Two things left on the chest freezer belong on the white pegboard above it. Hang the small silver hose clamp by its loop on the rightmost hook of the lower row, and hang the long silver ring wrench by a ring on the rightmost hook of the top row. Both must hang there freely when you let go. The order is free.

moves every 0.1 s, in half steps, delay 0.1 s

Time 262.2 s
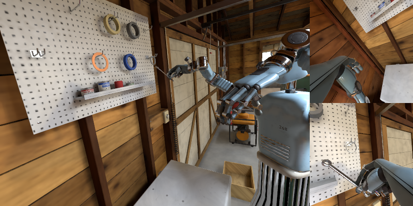C512 R527509512423564503480472594005t516576626i525597627m507596627r490564558l478562551e610526528 L562539356500600500598500520108t516477626i525345627m506345627r489344622l472344603e629542313

R520404528497520512500e497462469
R521406537496526511500e506450464
R523412542497530508500e510444458
R525422546496532506500e512444455
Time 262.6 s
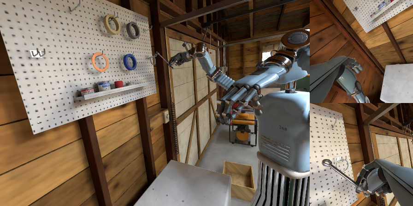C512 R531487520420559515499474597005t516576626i525597627m507596627r490564558l478562551e609517520 L562539356500600500598500520108t516477626i525345627m506345627r489344622l472344603e629542313

R523436547496532506500e512450455
R519450542495530504500e509458456
R513462534497524503500e504466461
R509472525499518503500e503476468
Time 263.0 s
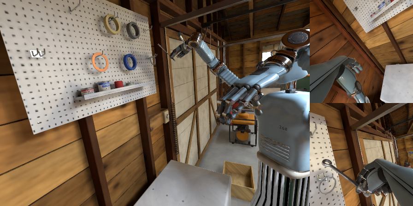C512 R536474530424558530522478595005t516576626i525597627m507596627r490564558l478562551e611506510 L562539356500600500598500520108t516477626i525345627m506345627r489344622l472344603e629542313

R507484515501510502500e502486479
hold
hold
R500500500500500500500
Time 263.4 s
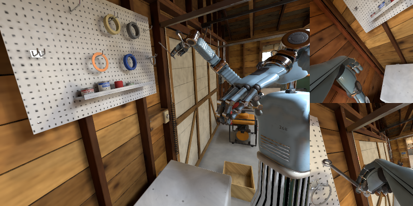C512 R537471533426557535528479594005t516576626i525597627m507596627r490564558l478562551e612502505 L562539356500600500598500520108t516477626i525345627m506345627r489344622l472344603e629542313

hold
Rt500510496i499494498m499493497
R500496500 L502496499
R500484500e498486501 L503484501e496490502
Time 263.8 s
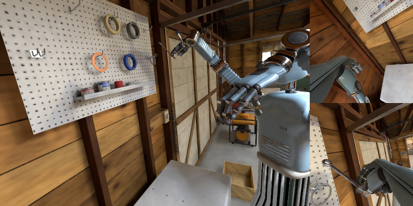C512 R537471533426557535528479594005t516575626i525597627m507596627r490564558l478562551e612502505 L562539356500600500598500520108t516477626i525345627m506345627r489344622l472344603e629542313

R502472499e497472503 L501472502e495478502
R502460499e498464501 L500462500e495466502
R503452501e498460495 L502452499e494462505
R502448499e496458491 L502448499e492460506
